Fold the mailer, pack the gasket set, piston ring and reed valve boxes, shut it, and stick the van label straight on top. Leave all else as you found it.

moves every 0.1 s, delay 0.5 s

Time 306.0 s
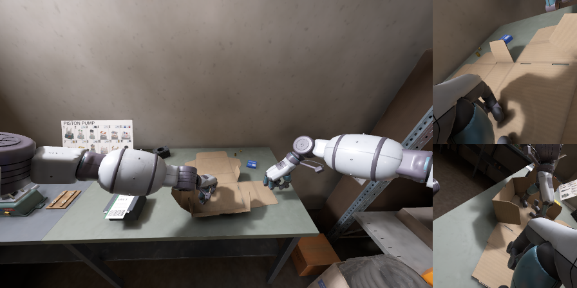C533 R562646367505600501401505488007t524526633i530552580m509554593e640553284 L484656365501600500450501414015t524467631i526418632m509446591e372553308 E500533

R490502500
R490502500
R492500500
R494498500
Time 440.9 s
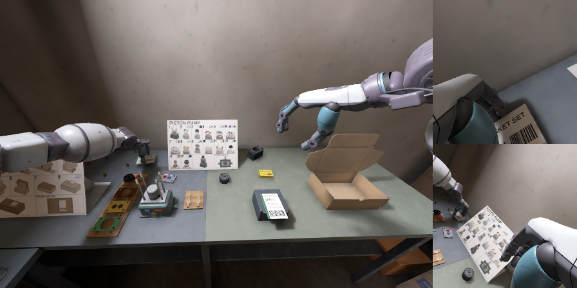C533 R549552337485597520445475579059t521518653i530598655m506598654e650577260 L380641431499600502520502402069t521492653i530402655m506402655e361547299 E500533

L504441488500514501500e485481482
L506442484499517501500e486484483
L507442483499519501500e487484482
L512448481499521501500e488488483
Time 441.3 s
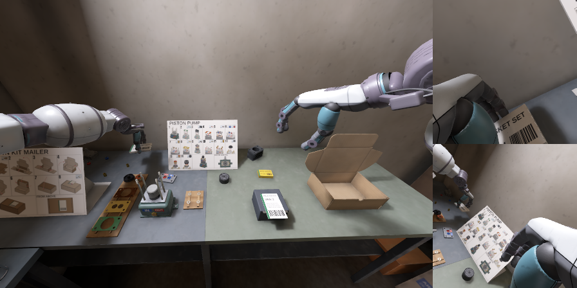C533 R549553337485597521445474579059t521518653i530598655m506598654e650577260 L380617431499600502516502401069t521492653i530402655m506402655e357535295 E500533

L518455478500522501500e488490484
L526466473500522500500e489494485
L533475469500521500500e489496485
L539484465500521501500e490497486
